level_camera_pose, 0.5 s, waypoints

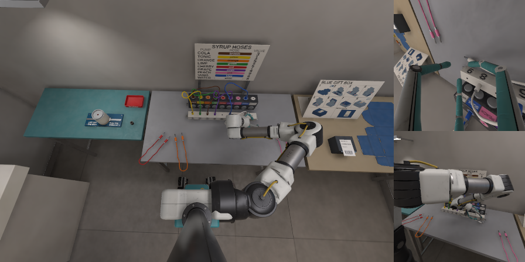R 389 1065 482, 65 72 26, -70 41 59, 51, tips 0 -32 200, 28 16 199, -27 16 200. Base. Head 0 68. Camera 1169, 0 93 37, 100 0 0
R597766371565572526430541559051t500500500i500500500m500500500 B500500500 E500500

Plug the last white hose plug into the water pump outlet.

R599779370571564528435546560051
